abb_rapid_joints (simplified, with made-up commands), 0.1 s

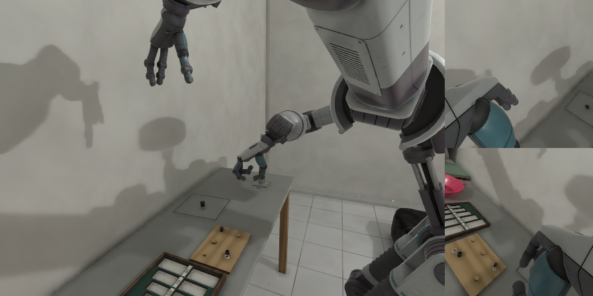R joints 86 30 -85 132 35 -77 66, 485 126 223, -2 9 -100, 80 59 4, 15, tips 24 34 133, 26 83 135, 9 54 93. L joints 31 111 17 119 101 -72 34, 544 426 638, 0 0 -100, -100 0 0, 119, tips 21 14 152, 30 -130 154, 6 -130 154. Torso joints 496. Camera -7 860 622, 63 -73 -28, -77 -64 -5
T_ROB_R: MoveAbsJ [85.7,29.8,-84.8,131.9,35.4,-76.7,66.1], v10, fine, tool0;
T_ROB_R: g_MoveTo 14.5;
T_ROB_R: Set_thumb [24.1,33.6,133.0];
T_ROB_R: Set_index [25.8,82.8,135.0];
T_ROB_R: Set_middle [8.6,54.2,92.7];
T_ROB_L: MoveAbsJ [31.2,110.5,16.7,118.7,101.2,-71.7,34.5], v10, fine, tool0;
T_ROB_L: g_MoveTo 119.0;
T_ROB_L: Set_thumb [21.4,13.5,151.9];
T_ROB_L: Set_index [29.9,-129.6,153.6];
T_ROB_L: Set_middle [5.8,-130.1,154.5];
Set_torso [496.5];

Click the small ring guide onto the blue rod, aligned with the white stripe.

T_ROB_R: MoveAbsJ [81.9,22.3,-87.9,129.8,26.8,-84.5,74.1], v400, fine, tool0;
T_ROB_R: g_MoveTo 14.7;
T_ROB_R: Set_thumb [24.1,33.5,133.0];
T_ROB_R: Set_index [25.9,82.1,134.8];
T_ROB_R: Set_middle [8.6,54.2,92.8];
T_ROB_L: MoveAbsJ [31.2,110.4,16.7,118.7,101.2,-71.7,34.5], v10, fine, tool0;
